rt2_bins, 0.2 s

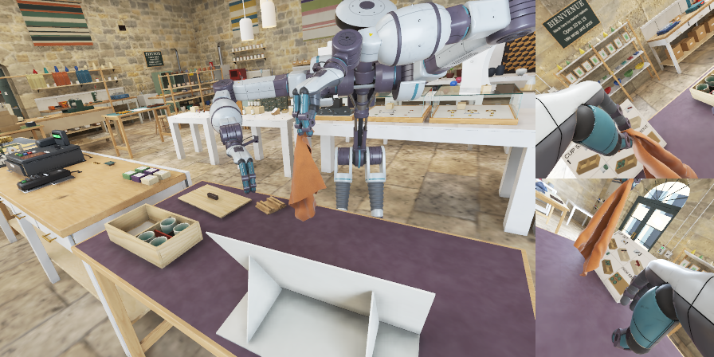R 618 -426 1014, 33 17 -93, 83 42 38, 45, tips 21 25 153, 30 91 155, 6 91 154. L 719 -197 1244, 21 -13 -97, -81 53 -25, 0, tips 21 -52 154, 31 -67 155, 4 -62 155. Base. Camera 1463 -105 1421, -88 -26 -39, -24 97 -11

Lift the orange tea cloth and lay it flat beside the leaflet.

0 128 128 128 128 128 128 159 128 128 128 128 128 128 128 128 128 128 128 128 128 130 116 254 128 128 128 128 128 128 128 128 128 128 128 128
